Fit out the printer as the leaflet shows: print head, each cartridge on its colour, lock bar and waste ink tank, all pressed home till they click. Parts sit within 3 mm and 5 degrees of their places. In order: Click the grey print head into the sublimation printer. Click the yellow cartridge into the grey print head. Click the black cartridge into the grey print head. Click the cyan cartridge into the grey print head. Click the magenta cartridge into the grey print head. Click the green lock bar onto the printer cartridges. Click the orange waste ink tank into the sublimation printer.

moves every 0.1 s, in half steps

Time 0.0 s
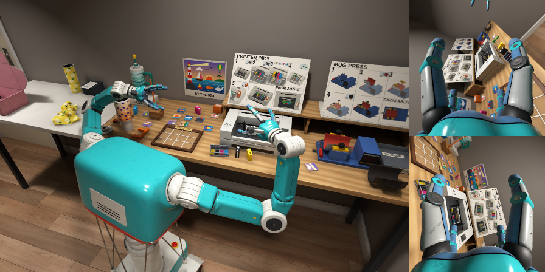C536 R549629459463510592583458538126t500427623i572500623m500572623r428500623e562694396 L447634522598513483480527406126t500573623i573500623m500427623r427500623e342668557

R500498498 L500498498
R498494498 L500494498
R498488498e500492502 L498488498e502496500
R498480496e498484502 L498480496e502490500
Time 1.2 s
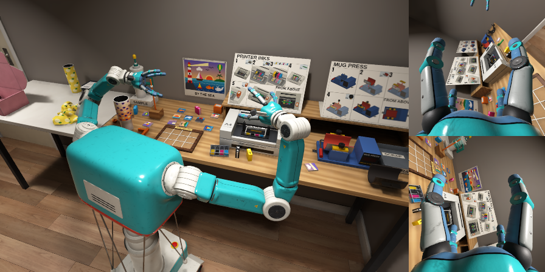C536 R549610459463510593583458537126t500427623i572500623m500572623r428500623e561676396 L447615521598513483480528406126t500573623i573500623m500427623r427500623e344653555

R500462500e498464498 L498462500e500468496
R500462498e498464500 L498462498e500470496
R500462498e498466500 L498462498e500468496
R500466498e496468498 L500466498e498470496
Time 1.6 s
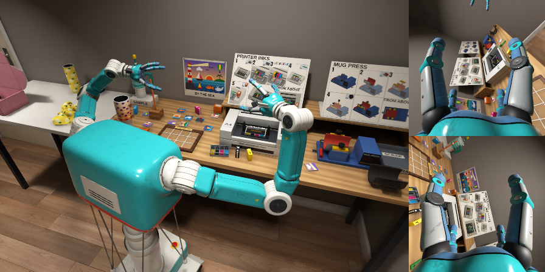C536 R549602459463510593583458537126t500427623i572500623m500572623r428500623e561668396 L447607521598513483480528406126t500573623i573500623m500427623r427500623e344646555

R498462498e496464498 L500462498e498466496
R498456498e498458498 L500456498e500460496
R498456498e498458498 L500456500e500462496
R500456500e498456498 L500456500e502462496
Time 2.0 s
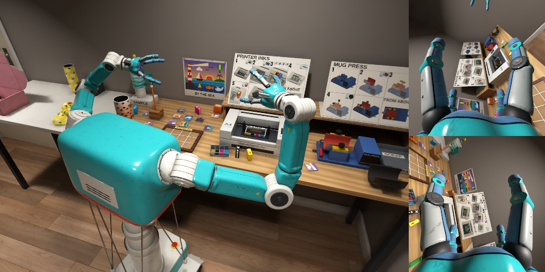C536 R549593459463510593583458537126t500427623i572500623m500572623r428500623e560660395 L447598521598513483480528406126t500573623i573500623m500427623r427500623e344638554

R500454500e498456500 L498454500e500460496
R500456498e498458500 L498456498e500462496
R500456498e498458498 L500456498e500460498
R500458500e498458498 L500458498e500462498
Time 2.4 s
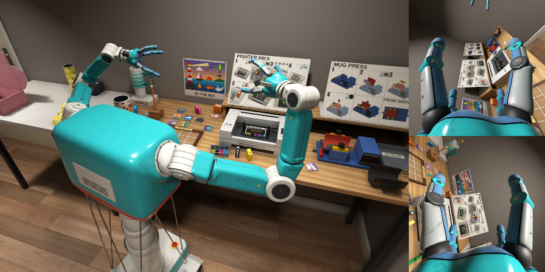C536 R549584459463510593583458537126t500427623i572500623m500572623r428500623e560650395 L447589522598513483480528406126t500573623i573500623m500427623r427500623e344629553

R500456500e498458498 L500456498e500462498
R498456500e498456500 L500456498e500460498
R498452498e500454500 L500452500e500458498
R500460498e500460498 L498460500e500464498
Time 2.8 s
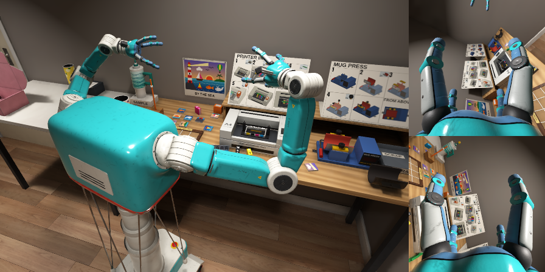C536 R549574459463510593583458537126t500427623i572500623m500572623r428500623e559640395 L447579522598513483480528406126t500573623i573500623m500427623r427500623e344620553

R500464498e498466498 L498464498498500500500e500470498
R500460500500500500500e498460500 L500460498e500464498
R498454500e498456500 L500454498e500458498
R498454498e500456498 L500454500e502458498
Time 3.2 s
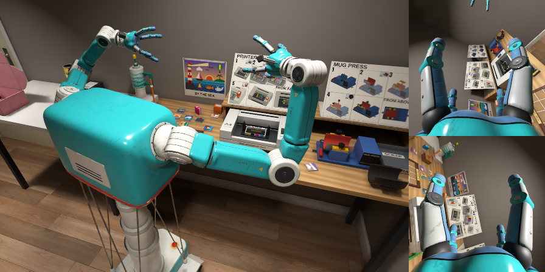C536 R549565459463510593583458537126t500427623i572500623m500572623r428500623e559632395 L447571522598513483480527406126t500573623i573500623m500427623r427500623e344611552

R500458498e500460498 L500458500e502464500
R500462498e500464500 L500462498e502466500
R500464500e500466500 L498464498e500468500
R500468500e498468500 L498466500e500472500
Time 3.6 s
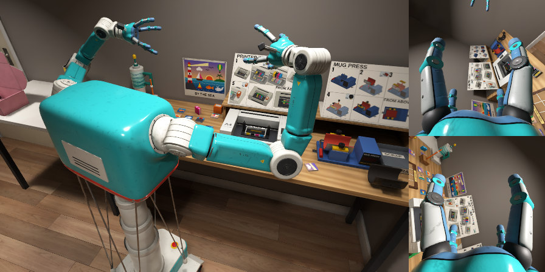C536 R549558460463510593583458537126t500427623i572500623m500572623r428500623e559624394 L447563522598513483480527406126t500573623i573500623m500427623r427500623e345604552

R498466498e498468498 L500466500e500468500
R498468498e498468498 L500468498e500470498
R500472498e498474498 L498474498e498474498
R500480498e498482500 L498480498e500484500
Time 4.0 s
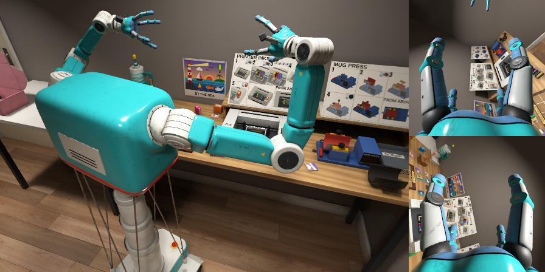C536 R549552459463510593583458537126t500427623i572500623m500572623r428500623e558617394 L447557522598513483480527406126t500573623i573500623m500427623r427500623e344597552

hold
hold
hold
R498494498
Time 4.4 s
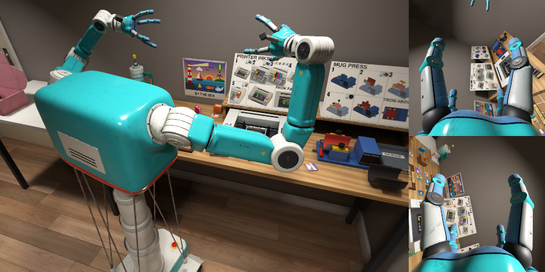C536 R549552460463510593583458537126t500427623i572500623m500572623r428500623e558616394 L447557522598513483480527406126t500573623i573500623m500427623r427500623e345597552

hold
hold
B497500496
B490500486
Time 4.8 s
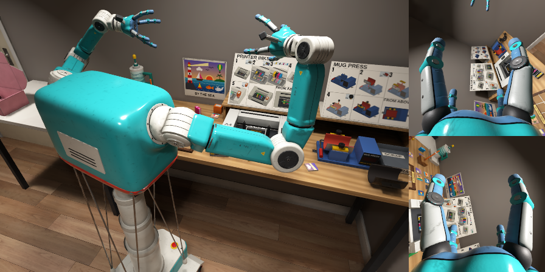C536 R549552459464510593583458537126t500427623i572500623m500572623r428500623e558616393 L448557522598513482480527406126t500573623i573500623m500427623r427500623e345597552

R497496494500500500500 B480500471
R495494486 L495494488 B471500457
B463500444
R497496494 L500496496 B456499433
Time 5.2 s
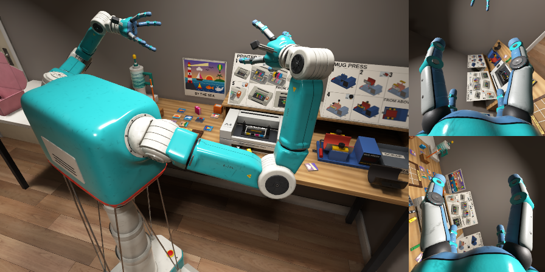C536 R543551436473510596586458529126t500427623i572500623m500572623r428500623e546616370 L448556508596513473471527408126t500573623i573500623m500427623r427500623e349597549

B452499422
B450499412
R498496496 L498496496 B449498408
R498498498 B450497405
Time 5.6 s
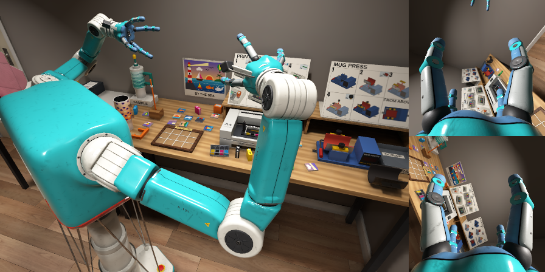C536 R526551392492510599590458511126t500427623i572500623m500572623r428500623e519616332 L447556482588513455453527416126t500573623i573500623m500427623r427500623e357597543

L500498500 B455496407
B462495414
B470495424
B479495436
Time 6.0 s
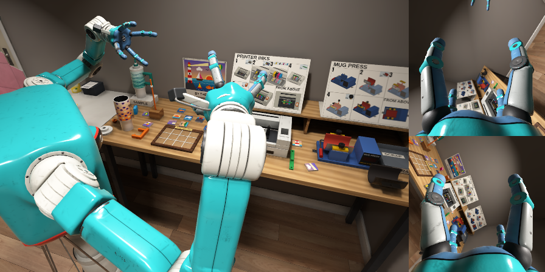C536 R509551362508510599591458497126t500427623i572500623m500572623r428500623e492616303 L446556463580513442441527424126t500573623i573500623m500427623r427500623e366596536

L500498504 B489494451
R504498504 B499494469
L504500504 B509494484
R505498506 B520494494
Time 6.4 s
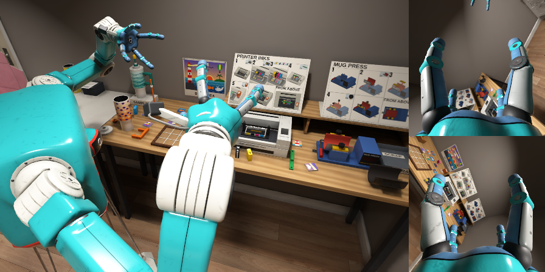C536 R507551350518510598590458488126t500427623i572500623m500572623r428500623e481616291 L453556457574513434434527430126t500573623i573500623m500427623r427500623e380597537

R503498506 L500498504 B530494502
B539495508
B548496507
B555496506
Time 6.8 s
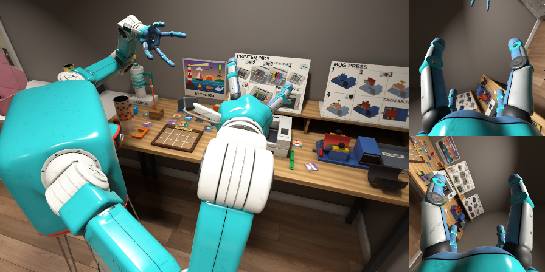C536 R521551354522510597589458484126t500427623i572500623m500572623r428500623e490616294 L472556462571513431431527433126t500573623i573500623m500427623r427500623e401597544

B561497503
L500498500 B564497502
B567498499
B567498500
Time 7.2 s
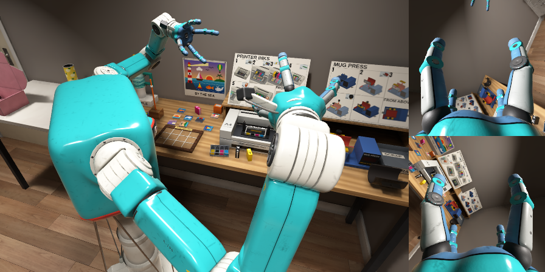C536 R545551360526510596589458480126t500427623i572500623m500572623r428500623e510616301 L501556471568513428428527436126t500573623i573500623m500427623r427500623e433597555

B566498498
B563498498
B558498501
B552498503
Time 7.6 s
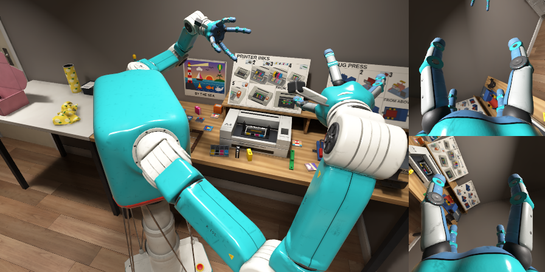C536 R566551364531510594587458475126t500427623i572500623m500572623r428500623e528616307 L528557477564513424424527441126t500573623i573500623m500427623r427500623e465597565

B544498506
B535498508
B525498511
B514498515
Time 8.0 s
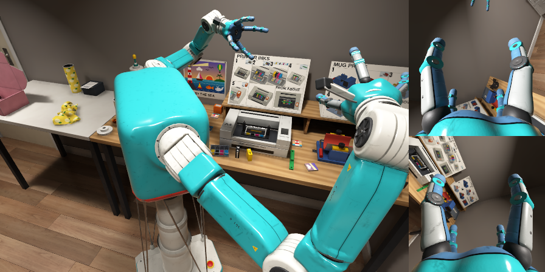C536 R577551366533510594587458474126t500427623i572500623m500572623r428500623e540616310 L542557480563513423423527442126t500573623i573500623m500427623r427500623e483596570

hold
hold
hold
hold
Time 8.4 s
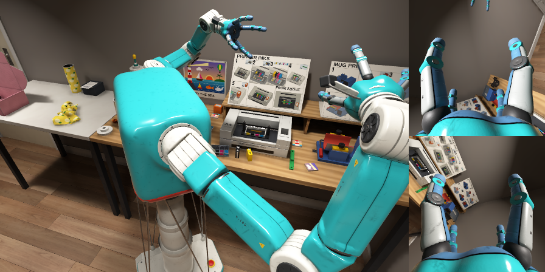C536 R579551368531510595587458476126t500427623i572500623m500572623r428500623e544616312 L540556482564512424425527440126t500573623i573500623m500427623r427500623e481596571

hold
hold
hold
hold
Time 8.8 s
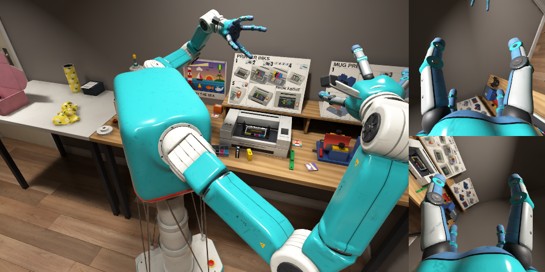C536 R579551369531510595587458476126t500427623i572500623m500572623r428500623e544616313 L541556482564513425425527440126t500573623i573500623m500427623r427500623e481597570

hold
hold
L496508502509500507500t500492500i492500500m500508500r508500500
L494520503517500514500t500488500i488500500m500512500r512500500
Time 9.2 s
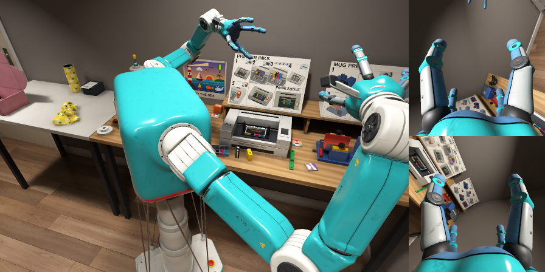C536 R579551369531510595588458476126t500427623i572500623m500572623r428500623e544616313 L540558482564518425424527441123t500568624i568500624m500432624r432500624e481596571

L492530503526498524500t500489500i489500500m500511500r511500500
L492538505535498533500t500491500i490500500m500510500r510500500
L490542505544498538500t500494500i496500500m500504500r504500500
L491546507548496542500i496500500m500504500r504500500
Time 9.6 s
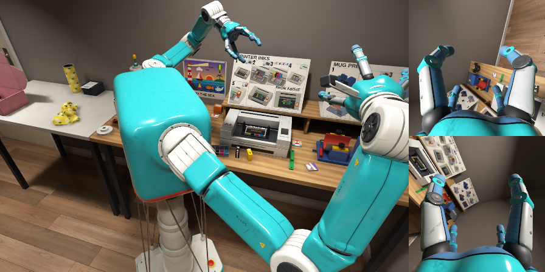C536 R579551369531510595587458476126t500427623i572500623m500572623r428500623e544616312 L539568483556553436418523447101t500556624i557500624m500443624r443500624e482585569

L490548505550496543500t500496501i484500500m500516500r516500500
L490550505550496543500t500503500i499500500m500502500r502500500
L490554505548496544500t500495500i490500500m500510500r510500500
L490556505548496544500t500500499i506500499m500494499r494500499
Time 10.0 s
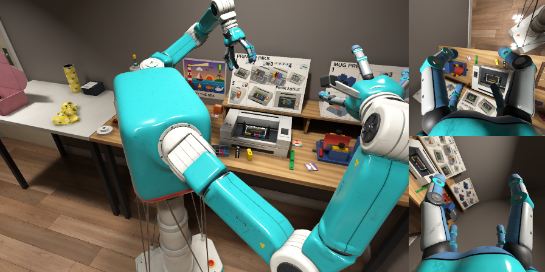C536 R579551369531510595587458476126t500427623i572500623m500572623r428500623e544616312 L537579485537584460414514451092t500555624i550500624m500450624r450500624e491573561

L491560507548496542500t500500499
L491566507546496540500e536472456
L487578507539496534500m500496500r496500500e521476470
L483590512531494525500r498500500e509486485
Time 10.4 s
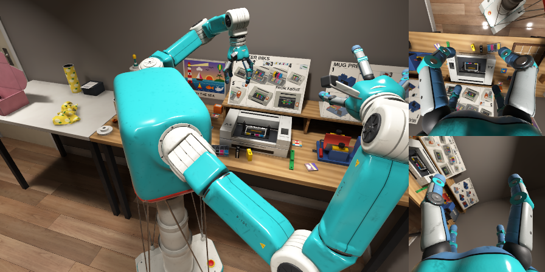C536 R579551368531510595588458476126t500427623i572500623m500572623r428500623e544616312 L534595487509599492413504452097t500555623i555500623m500445623r445500623e498567552

L479606516515494515500e499516508
L478618520505492506500e491544529
L478624520500492500500
L478624518500494498500
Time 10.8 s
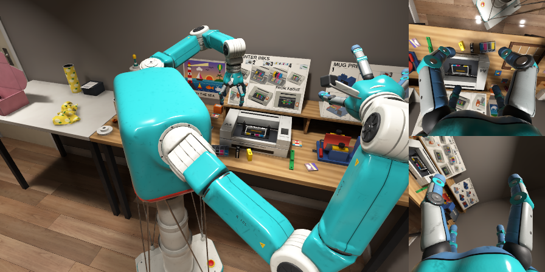C536 R579551369531510595588458476126t500427623i572500623m500572623r428500623e544616313 L529625492503600500416502446098t500555623i555500623m500444623r444500623e497575556

L476624518500494500500
L476624518498494498500e486586525
L476622518495494492500
L476622518495492488500
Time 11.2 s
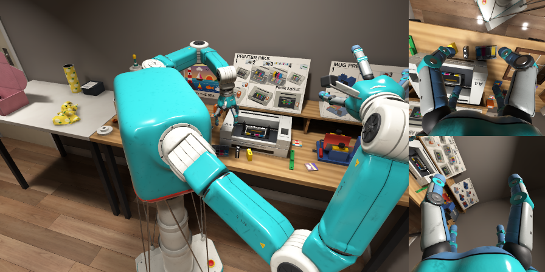C536 R579551369531510595588458476126t500427623i572500623m500572623r428500623e544616312 L524653496506600499419504442098t500555623i555500623m500444623r444500623e494592562

L476620518501492488500
L477616516509494491500
L481606514516494496500
L485592511520494500500
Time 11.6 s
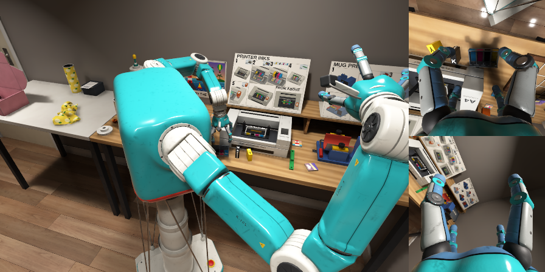C536 R579551369531510595588458476126t500427623i572500623m500572623r428500623e544616312 L521675500510599505422511439098t500555623i555500623m500444623r444500623e491609563

L487570509520496504500
L488550505517496506500
L494532503513496505500
L496520502508498503500
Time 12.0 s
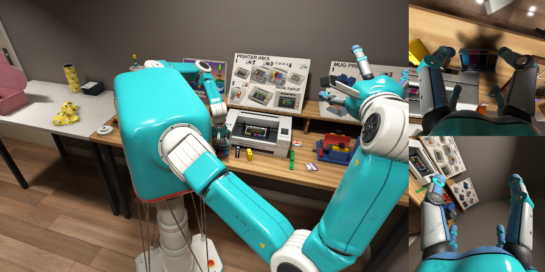C536 R579551369531510595588458476126t500427623i572500623m500572623r428500623e544616312 L518689502506598519423516438098t500555623i555500623m500444623r444500623e494617558

hold
L498502500502500500500
hold
hold
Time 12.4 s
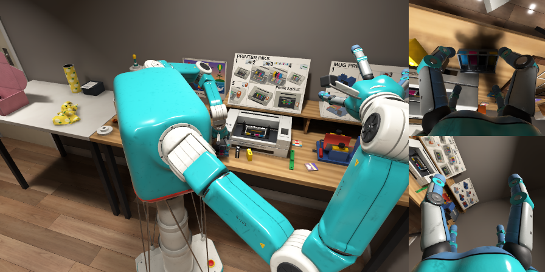C536 R579551369531510595587458476126t500427623i572500623m500572623r428500623e544616312 L518690502505598520423517438098t500555623i555500623m500444623r444500623e495618557

hold
hold
L498496500
L498494500
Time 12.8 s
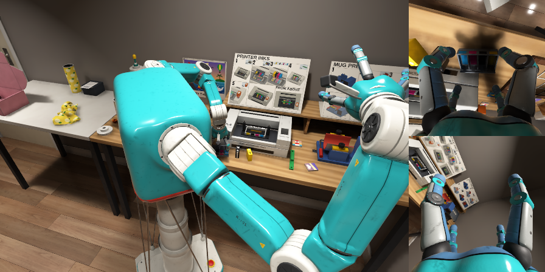C536 R579551369531510595588458476126t500427623i572500623m500572623r428500623e544616312 L518690502505598520423517438098t500555623i555500623m500444623r444500623e495618558

hold
hold
hold
L498506504
